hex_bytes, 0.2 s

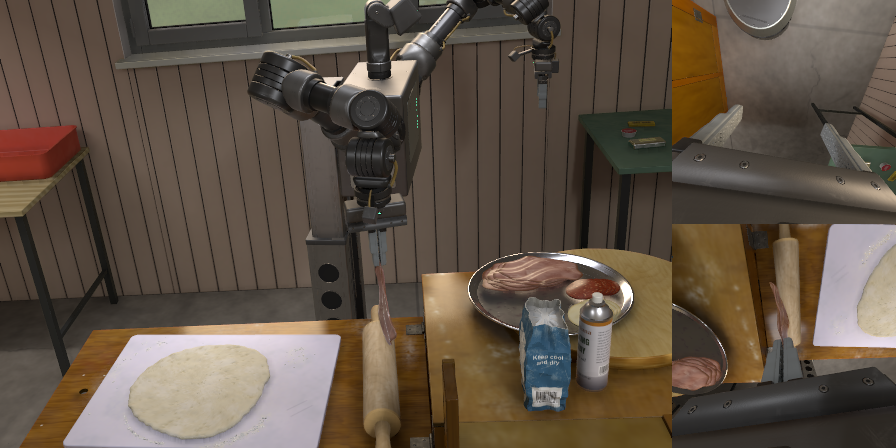R 22 684 1275, 1 100 1, -99 2 -11, 2. L 549 670 2163, 0 100 0, 20 0 98, 110. Base. Camera 978, -4 43 90, 100 9 0

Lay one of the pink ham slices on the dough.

7FFB2F8D27967E39F1FFF800800800800800800000800800800
